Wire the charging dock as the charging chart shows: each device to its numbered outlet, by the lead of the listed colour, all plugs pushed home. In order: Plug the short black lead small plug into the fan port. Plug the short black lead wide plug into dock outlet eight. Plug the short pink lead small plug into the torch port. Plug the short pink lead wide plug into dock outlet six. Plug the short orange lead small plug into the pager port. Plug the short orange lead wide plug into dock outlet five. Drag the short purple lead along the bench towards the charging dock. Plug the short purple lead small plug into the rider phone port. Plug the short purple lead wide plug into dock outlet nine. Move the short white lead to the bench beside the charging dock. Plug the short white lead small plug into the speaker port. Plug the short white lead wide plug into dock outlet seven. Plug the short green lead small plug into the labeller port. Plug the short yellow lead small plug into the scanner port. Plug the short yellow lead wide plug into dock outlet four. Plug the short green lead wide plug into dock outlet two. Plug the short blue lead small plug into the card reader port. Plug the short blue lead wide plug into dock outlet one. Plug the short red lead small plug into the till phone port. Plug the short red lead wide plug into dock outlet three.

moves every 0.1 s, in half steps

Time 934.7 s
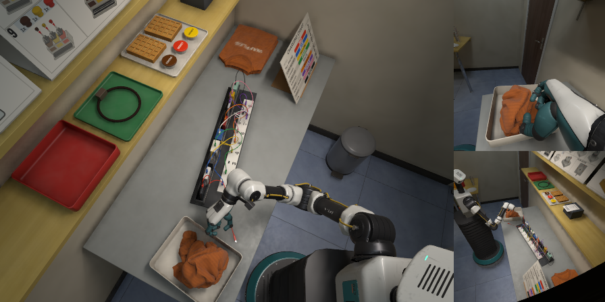C563 R501779305512586450411487456015t517526607i517568608m506543574r490540566l478539560e586780340

R502498490
hold
hold
hold
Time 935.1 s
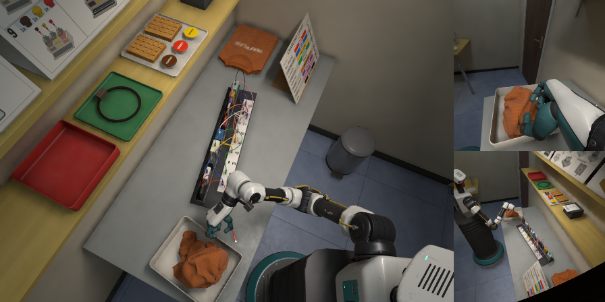C563 R501779304512585449410487457015t517526607i517568608m506543574r490540566l478539560e586780339

hold
B496500495
B487500481
B477500467
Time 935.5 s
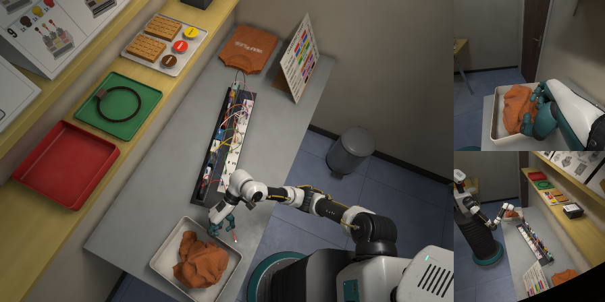C563 R504780308511585448409488460015t517526607i517568608m506543574r490540566l478539560e590780339

R511494498500500500500 B473500461
B479499470
hold
R486502498
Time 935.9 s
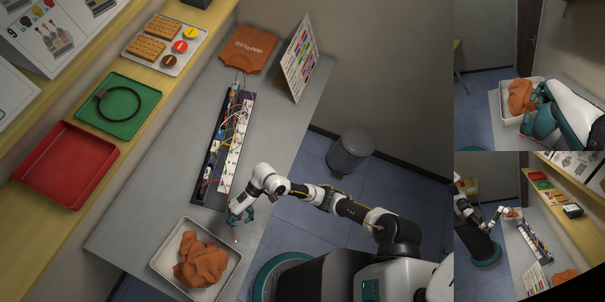C563 R520778314507585448407487467015t517526607i517568608m506543574r490540566l478539560e605780340

hold
hold
hold
hold
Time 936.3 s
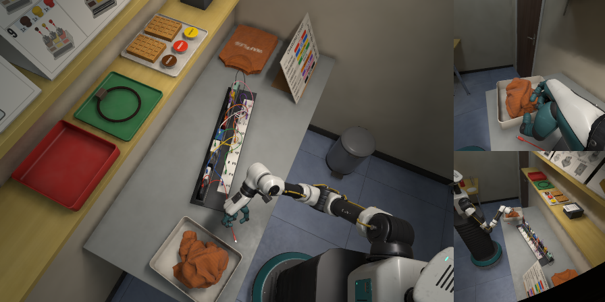C563 R516779314508585447407488467015t517526607i517568608m506543574r490540566l478539560e604780340

hold
hold
hold
hold
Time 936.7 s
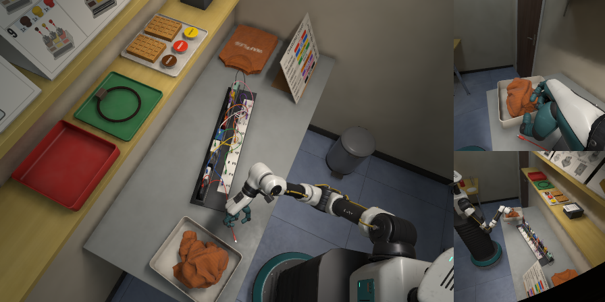C563 R517779314508585447407488467015t517526607i517568608m506543574r490540566l478539560e605780340

R500504497e503504506
R501518499e505516507
R503534497e505534507
R501548499e505546507
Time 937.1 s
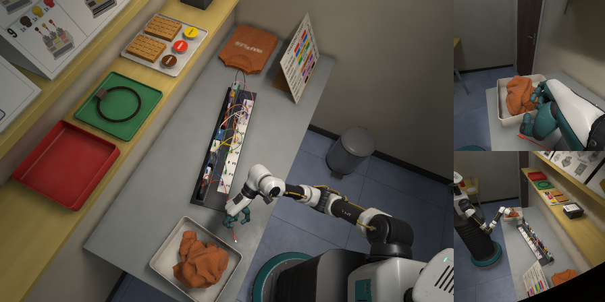C563 R517784314508585448407488467015t517526607i517568608m506543574r490540566l478539560e605784340

R500556497e506552505
R500552497e505548507
R500542497e503544508
R501540499e502542510
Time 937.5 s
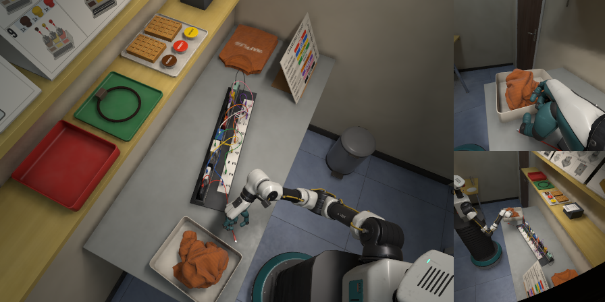C563 R517795314508585448407488467015t517526607i517568608m506543574r490540566l478539560e606794340

R501538499e502542510
R501540496e503542511
R501538496e502542513
R500530497e501538517
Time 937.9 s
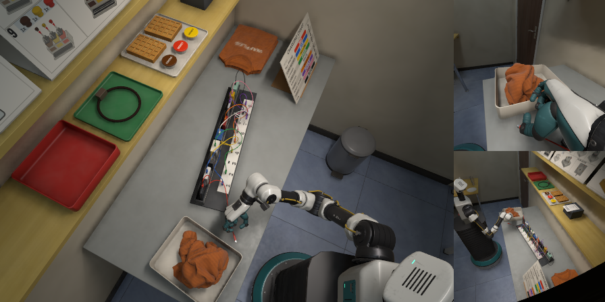C563 R517804314508585448407488467015t517526607i517568608m506543574r490540566l478539560e606803342

R501516499e499526518
hold
hold
hold
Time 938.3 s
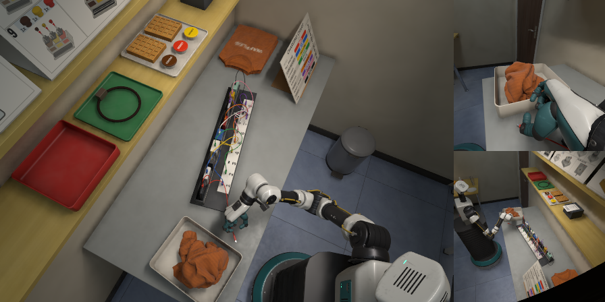C563 R517805314508585448407488467015t517526607i517568608m506543574r490540566l478539560e605806344

hold
hold
R500528497506502497500
R500556497510502492500
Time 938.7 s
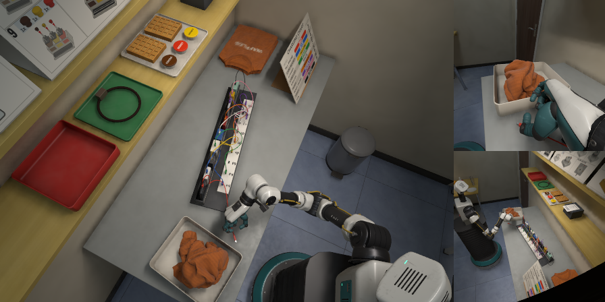C563 R517809314508586449406490467015t517526607i517568608m506543574r490540566l478539560e605807342

R501574496512504490500
R501572496512504490500
R503566497511506491500
R501552499510504492500
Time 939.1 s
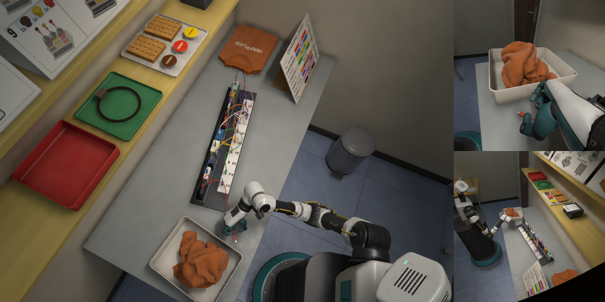C563 R517823314513588455405498470015t517526607i517568608m506543574r490540566l478539560e605813332

R501530499
hold
R501500499
hold
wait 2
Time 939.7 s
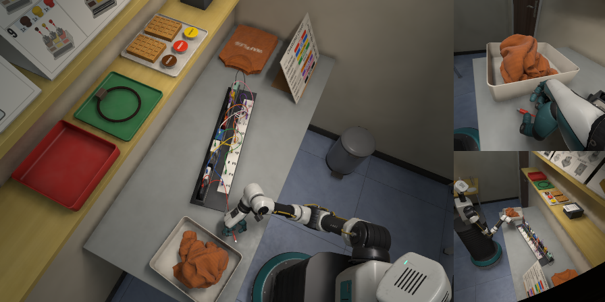C563 R517826314514589457405500470015t517526607i517568608m506543574r490540566l478539560e605815329

R502524491500502500500
R504548487
R505558486500502500500
R503542494
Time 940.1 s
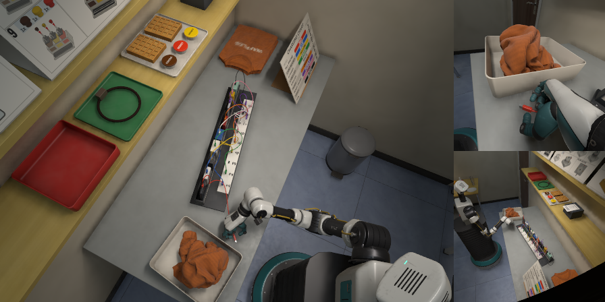C563 R517834313513589456404500471015t517526607i517568608m506543574r490540566l478539560e607817325

R501524496
R501508499
hold
hold
hold
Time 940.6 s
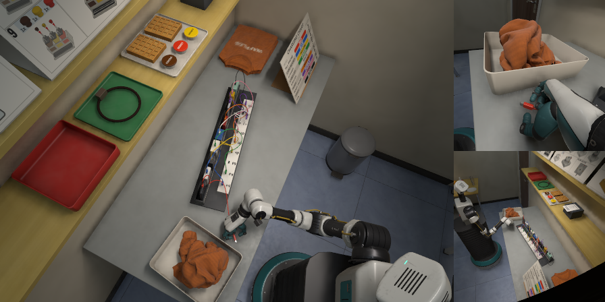C563 R518837313513589456404500471015t517526607i517568608m506543574r490540566l478539560e608818324

R506496500
R510496501
R513498501
R513498501
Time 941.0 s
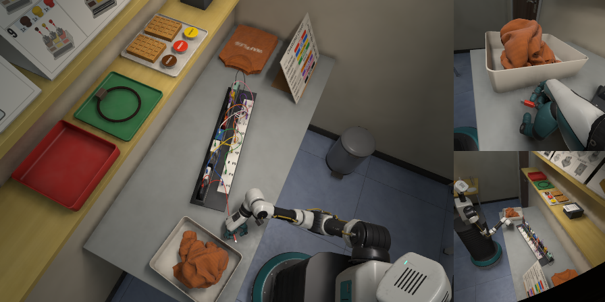C563 R519837313513589456404500471015t517526607i517568608m506543574r490540566l478539560e609818325

R513496501
R513496501
hold
hold
